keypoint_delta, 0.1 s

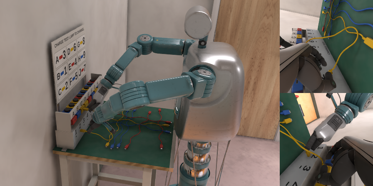R -219 691 1224, -58 81 9, -15 1 -99, 10, tips 17 29 106, 18 64 108, 6 43 74. L -214 771 1152, -58 81 6, -10 0 -99, 10, tips 17 -29 106, 17 -65 108, 7 -43 74. Base. Camera 847, 2 43 90, 100 -5 0

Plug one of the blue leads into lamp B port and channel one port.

R511494508501500504500500495t500500501i500500500m500500500 L527485496504500487496500478t499500500i500500500m500500500 B500500500
